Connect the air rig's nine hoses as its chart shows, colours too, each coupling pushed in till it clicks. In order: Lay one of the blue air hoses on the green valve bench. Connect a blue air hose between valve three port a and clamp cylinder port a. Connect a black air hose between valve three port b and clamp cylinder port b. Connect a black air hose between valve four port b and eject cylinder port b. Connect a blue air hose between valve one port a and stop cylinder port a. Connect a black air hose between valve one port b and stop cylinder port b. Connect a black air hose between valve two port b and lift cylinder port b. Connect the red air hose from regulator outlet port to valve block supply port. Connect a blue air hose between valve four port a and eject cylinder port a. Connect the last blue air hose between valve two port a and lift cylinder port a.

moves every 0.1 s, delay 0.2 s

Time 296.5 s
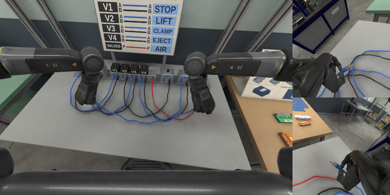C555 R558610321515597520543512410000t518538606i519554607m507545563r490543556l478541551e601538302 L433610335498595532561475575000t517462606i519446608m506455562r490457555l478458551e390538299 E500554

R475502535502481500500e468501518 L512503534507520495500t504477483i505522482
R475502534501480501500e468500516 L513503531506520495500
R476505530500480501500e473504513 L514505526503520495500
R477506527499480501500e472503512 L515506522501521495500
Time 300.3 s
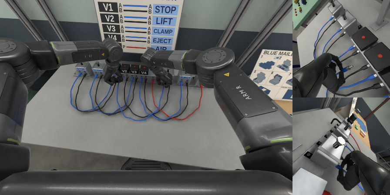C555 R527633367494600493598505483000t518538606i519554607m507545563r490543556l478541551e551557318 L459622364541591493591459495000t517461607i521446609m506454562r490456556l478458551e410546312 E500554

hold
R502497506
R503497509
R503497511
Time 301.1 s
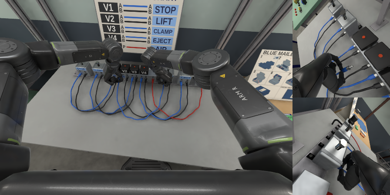C555 R527633370494600493598505483000t517539606i519555608m507545563r490543556l478541551e549558318 L459622364541591493591459495000t517461607i521446609m506454562r490456556l478458551e410546313 E500554

R503498509
Rt505523484i506476481
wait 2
R502499505
R501499502
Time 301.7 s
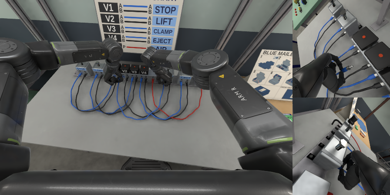C555 R527633370494600493598505483000t516540606i518555609m507545563r490543556l478541551e548558319 L459622364541591493591459495000t517461607i521446609m506454562r490456556l478458551e410546313 E500554

R501499499
R500500496
hold
hold
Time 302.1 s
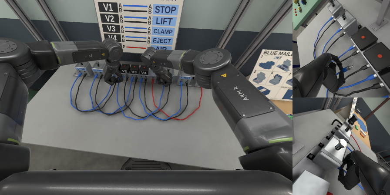C555 R527633368494600494598505483000t516540606i518555609m507545563r490543556l478541551e550557318 L459622364541591493591459495000t517461607i521446609m506454562r490456556l478458551e410546312 E500554

hold
R500499497
hold
hold
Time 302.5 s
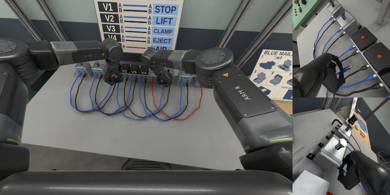C555 R527633368494600494598505483000t516540606i519555609m507545563r490543556l478541551e551557317 L459622363541591493591459495000t517461607i521446609m506454562r490456556l478458551e409546312 E500554

Rt504520486i505478483m500500501r499500501l500500501
Rt503509493i503490491m500499505r499500503
Rt502496499i500504497m499498510r500498507l501498505
Rt501490502i499509499r500497508l501498507
Rt501489503i499510499
Rt500491502i499510501m500500502r500498503l500500504
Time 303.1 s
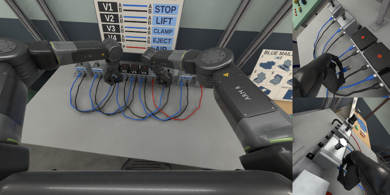C555 R527633368494600494598505483000t518536605i519558607m506543571r490541562l479539555e551557317 L459622363541591493591459495000t517461607i521446609m506454562r490456556l478458551e409546312 E500554

Rt500498500m500500502r500500502
Rt500501499i499506501
R503494499500501501500i499505501 L502499500500499503500
R503485497i499504502 L502498501501498506500
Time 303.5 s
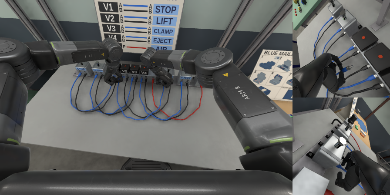C555 R527633368494600494598505483010t518529607i518565607m506543574r490540566l478539559e551557317 L459622364541591493591459495000t517461607i521446609m506454562r490456556l478458551e410546312 E500554

R504475491500504502500 L503498502501497509500
R504468480501508504500i500498500 L502499502501496511500
R505469471502514506500i501496499e538481499 L502502503501496512500
R507477469503518506500e539488497 L502504503501497512500
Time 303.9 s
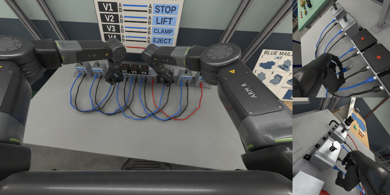C555 R527624363490599495597508476011t518530606i517568608m506543574r490540566l478539559e557551317 L459622365530595496595470499000t517461607i521446609m506454562r490456556l478458551e415545314 E500554

R510487470503520505500e532486496 L502508504500498511500
R511493473503521504500e528488495 L502511505500498511500
R512496475503522502500i500499500e526491494 L501512506500499511500
R512498476503522502500 L501514506500499511500
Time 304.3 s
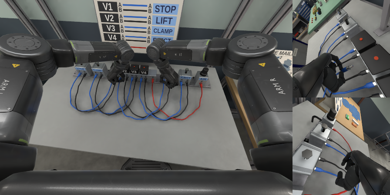C555 R530619354484599503588515456010t518530606i518565608m506543574r490540566l478539559e570545316 L459625367517598497599483501000t517461607i521446609m506454562r490456556l478458551e423546317 E500554

R512499477504522501500 L501513506500499510500
R511498479504521501500 L502512506500500509500
R509499483503517500500 L501509504500500507500
R505499490 L500505501
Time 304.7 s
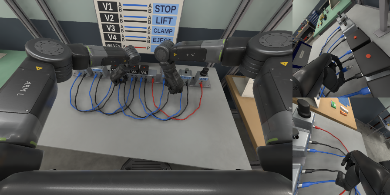C555 R535619345485598514569520431009t518530606i518565608m506543574r490540566l478539559e580543313 L459631369502600496600498502000t517461607i521446609m506454562r490456556l478458551e433551318 E500554

R501499496500503500500
hold
hold
R500499499500500500500
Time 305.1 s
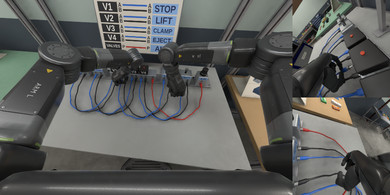C555 R535619343486598515566521428009t518530606i518565608m506543574r490540566l478540559e583543312 L459632370500600496600500503000t517461607i521446609m506454562r490456556l478458551e436552319 E500554

hold
hold
hold
L499498498
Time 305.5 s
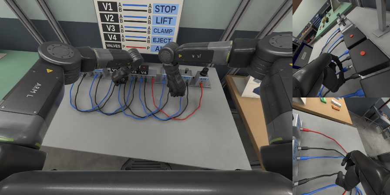C555 R535619343486598515566521428009t518530606i518565608m506543574r490540566l478540559e583543312 L459632370500600496600500503000t517461607i521446609m506454562r490456556l478458551e436552319 E500554

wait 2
L500499499
L500500500
L500501503
L501502506499501500500
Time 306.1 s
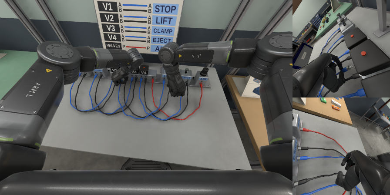C555 R535619343486598515566521428009t518530606i518565608m506543574r490540566l478539559e583543312 L459632370500600496600500503000t517461607i521446609m506454562r490456556l478458551e436552319 E500554

L501502507
L501501507
L500499508
L501498508
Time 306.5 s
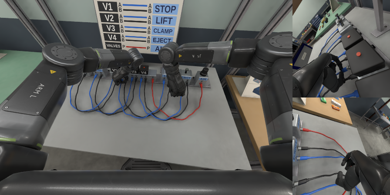C555 R535619343486598515566521428009t518530606i518565608m506543574r490540566l478540559e583543312 L459633372500600495600500502000t517461607i521446609m506454562r490456556l478458551e439554319 E500554

L501498507
L501498509t504486491i501515490m500501501
Lt504483489i501517488
Lt505481487i502519485
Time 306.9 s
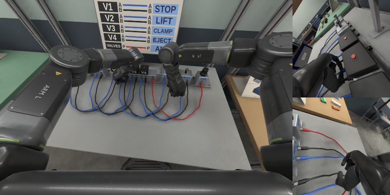C555 R536618344486598515566521428009t518530606i518565608m506543574r490540566l478540559e583544313 L460633375500600495600500502000t515461607i521445609m506454562r490456556l478458551e442556319 E500554

Lt507479485i505521483
L500496506t507477484i505523481
Lt508476483i506524480
L500497502
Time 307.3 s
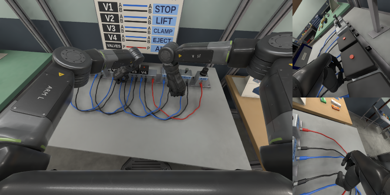C555 R536618344486598515566521428009t518530606i518565608m506543574r490540566l478539559e583544313 L460633375500600495600500502000t514460606i519445610m506455563r490456556l478458551e442556320 E500554

L499499495t508476482i506525479
L498500489
L498500486
L498499486t506479485i505521483m500499499
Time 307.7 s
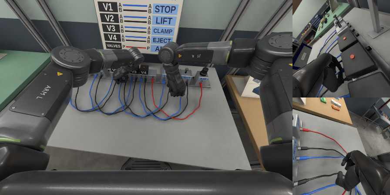C555 R535619344486598515566521428009t518530606i518565608m506543574r490540566l478540559e583544312 L459633374500600496600500502000t514460607i519445610m506455563r490456556l478458551e439555319 E500554

Lt505483489i504518487m500499498r499500499l500500499
Lt505488493i503514491
hold
Lm500500501
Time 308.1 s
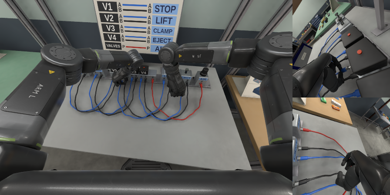C555 R535618343486598515566521428009t518530606i518565608m506543574r490540566l478540559e583543312 L459633370500600496600500502000t514460607i518445610m506454561r490456555l478458550e436554319 E500554

hold
hold
L500498503498505501500
L501498506497509501500
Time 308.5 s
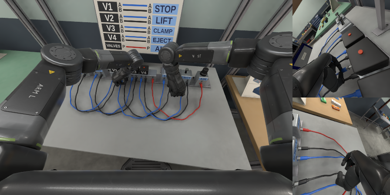C555 R535619343486598515566521428009t518530606i518565608m506543574r490540566l478540559e583543312 L459633370500600495600500502000t515461607i518445610m506454562r489456555l478458550e437554318 E500554

L501498508498508500500
L501499507
L500499508
L501499508
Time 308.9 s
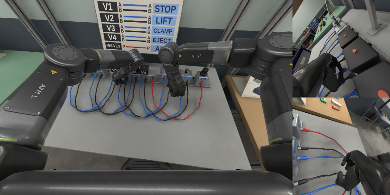C555 R535619343486598515566521428009t518530606i518565608m506543574r490540566l478539559e583543312 L459633373499600493600500493000t515461607i518445610m506454562r489456555l478458550e439554319 E500554

L501499508
L501498509501501500500t505485490i504516488r500500501l501500501
Lt506483488i505518486
Lt507480486i505521484
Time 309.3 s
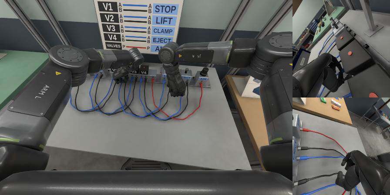C555 R536618344486598515566521428009t518530606i518565608m506543574r490540566l478539559e583544313 L460633375499600492600500493000t514461607i518445610m506454562r489456555l478458550e442556319 E500554

Lt507478484i505522482
Lt508476482i506524480
L501497507t508476481i506525478
L501496503
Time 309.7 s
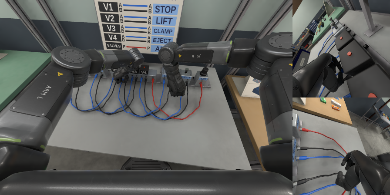C555 R536618344486598515566521428009t518530606i518565608m506543574r490540566l478540559e583544313 L460634376499600492600500492000t513460607i518445610m506454562r490456556l478458551e442556320 E500554

L500493496
L499493491
L499495487
L499497487t507477483i505523481
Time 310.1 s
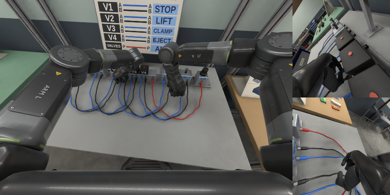C555 R535619344486598515566521428009t518530606i518565608m506543574r490540566l478539559e583544312 L460632374500600493600500492000t514460607i519445610m506454562r490456556l478458551e439554319 E500554

L499497491t506481487i504520485r500500499l500500499
Lt506485490i503516489m500500499r500499498
L499499498t506487492i503514491r500500499
Lt505487492
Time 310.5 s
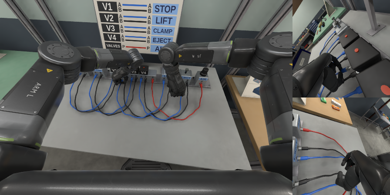C555 R535618343486598515566521428009t518530606i518565608m506543574r490540566l478540559e583543312 L459632371499600493600500492000t514460607i519445610m506454562r490456556l478458550e436552319 E500554

Lm500500501l500500501
hold
hold
L500500502498495500500
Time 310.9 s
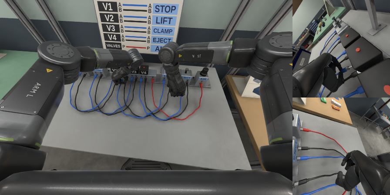C555 R535619343486598515566521428009t518530606i518565608m506543574r490540566l478540559e583543312 L459632370499600493600500492000t514461607i518445610m506454562r490456555l477458550e436552318 E500554

L500501504497491500500
L501502506497492500500
L501500507
L501499507
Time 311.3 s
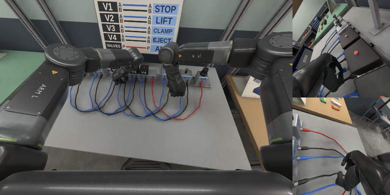C555 R535619343486598515566521428009t518530606i518565608m506543574r490540566l478540559e583543312 L459632372500599490600500501000t514461607i518445610m506454562r490456555l477458551e440555319 E500554

L501498507
L501498507
L501498506t505486491i504515490r500500501
L500498505t505483489i504517488
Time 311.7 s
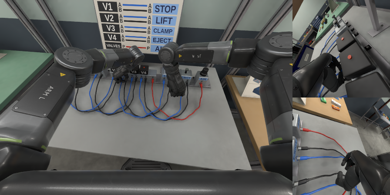C555 R535618343486598515566521428009t518530606i518565608m506543574r490540566l478540559e583543312 L460633375500599489600500501000t514461607i518445610m506454562r490456555l477458551e444557319 E500554

Lt506481487i505519485
Lt506479485i505521483
Lt507477483i506523481
Lt507475481i506525479
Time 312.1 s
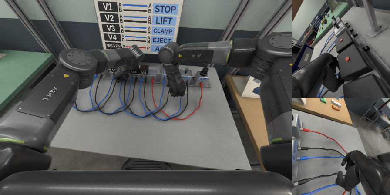C555 R535619344486598515566521428009t518530606i518565608m506543574r490540566l478540559e583544312 L460633376500599489600500501000t514461607i518445610m506454562r490457556l477458551e446558319 E500554

L501498504
L502499508
L502498510
L502498512
L502498513
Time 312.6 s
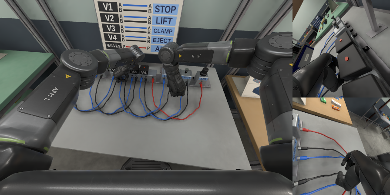C555 R536618344486598515566521428009t518530606i518565608m506543574r490540566l478539559e583544313 L460633377500599489600500501000t514460607i518445610m506454562r490457556l477458551e449559319 E500554

Le512509498
L502499511
L501500508
hold
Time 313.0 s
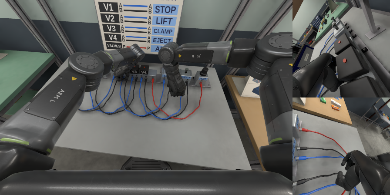C555 R536618344486598515566521428009t518530606i518565608m506543574r490540566l478540559e583544314 L461633379500599489600500502000t514460607i518445610m506454562r490457556l477458551e451562319 E500554

hold
hold
L501500505
L500501501
L500501498
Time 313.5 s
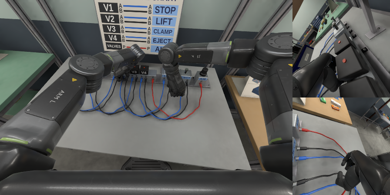C555 R536619344486598515566521428009t518530606i518565608m506543574r490540566l478539559e583544314 L461633379500599489600500502000t513459607i518444610m506454562r490457556l477458551e450562319 E500554

L500501496
L500501496
hold
hold
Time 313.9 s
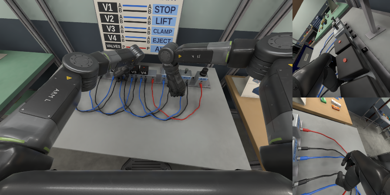C555 R535619344486598515566521428009t518530606i518565608m506543574r490540566l478540559e583544312 L460633377500600490600500501000t514460607i519445610m506454562r490457556l477458551e446560318 E500554

hold
hold
hold
Lt506478483i505523481m500501501r500501501l501501501
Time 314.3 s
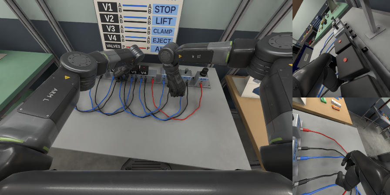C555 R535619343486598515566521428009t518530606i518565608m506543574r490540566l478539559e583544312 L460633377500599490600500501000t515460607i519445610m506454562r490457556l477458551e446560318 E500554

Lt504490493i502511490m500501505r500502504l501502503
Lt503505498i500496497m500501507r500502507l501502504
Lt502511500i499491498m500503509r500502508l501501504
Lt502512501i497490499m500501508l500501503
Lt502512503i498490501r500501503
Lt502510502i497493501r500500502l500500502
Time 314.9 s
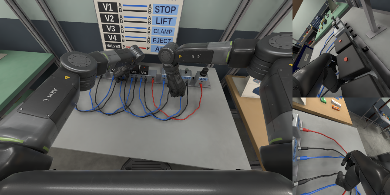C555 R535619344486598515566521428009t518530606i518565608m506543574r490540566l478540559e583544312 L460633377500599490600500501000t516464605i519441607m506457571r490459564l478460555e446560318 E500554

Lt503508501i498496500
L501498499l501500502
L502490498t504505501i499500500
L500480494500499498500i500502500
